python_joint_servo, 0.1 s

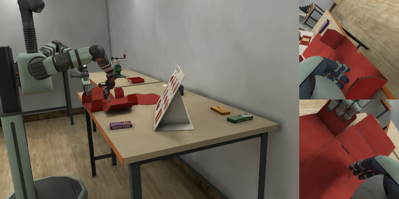R joints 106 17 53 90 19 -23 -95, 479 22 32, -1 0 -100, -1 100 0, 81, tips 13 -11 103, 18 89 104, 3 90 105, -11 90 102. L joints 124 53 44 127 29 -17 -105, 367 136 69, 0 0 -100, -1 100 0, 58, tips 13 -8 104, 18 -86 105, 3 -70 105, -10 -67 102. Torso joints 657. Base. Camera -33 -1718 470, 42 87 -25, 90 -44 -5
right.servo_j([1.846, 0.295, 0.926, 1.578, 0.332, -0.393, -1.650])
right.gripper.move(0.081)
right.move_thumb(0.013, -0.011, 0.103)
right.move_index(0.018, 0.089, 0.104)
right.move_middle(0.003, 0.090, 0.105)
right.move_ring(-0.011, 0.090, 0.102)
left.servo_j([2.159, 0.931, 0.764, 2.221, 0.500, -0.297, -1.837])
left.gripper.move(0.058)
left.move_thumb(0.013, -0.008, 0.104)
left.move_index(0.018, -0.086, 0.105)
left.move_middle(0.003, -0.070, 0.105)
left.move_ring(-0.010, -0.067, 0.102)
torso.move(0.657)
base.move(0.000, 0.000, 0.000)

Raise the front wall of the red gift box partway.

right.servo_j([1.815, 0.298, 0.917, 1.571, 0.304, -0.376, -1.669])
right.move_thumb(0.012, -0.010, 0.103)
left.servo_j([2.129, 0.923, 0.752, 2.208, 0.482, -0.285, -1.866])
left.gripper.move(0.052)
left.move_thumb(0.013, -0.012, 0.104)
left.move_index(0.017, -0.087, 0.105)
left.move_middle(0.003, -0.065, 0.105)
left.move_ring(-0.010, -0.062, 0.102)
